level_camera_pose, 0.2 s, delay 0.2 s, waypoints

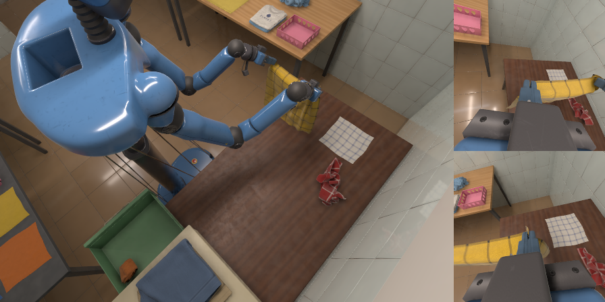R 332 860 689, 57 64 52, 68 0 -73, 2. L 154 861 880, 78 59 21, 41 -24 -88, 2. Base. Camera 1232, -8 90 42, 100 8 0
R583715422557564552568500427002 L538715470578559521541476412002 B500500500

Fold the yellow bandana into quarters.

R587715420555564553570500428003 L541715467579559519541473413005 B500500501
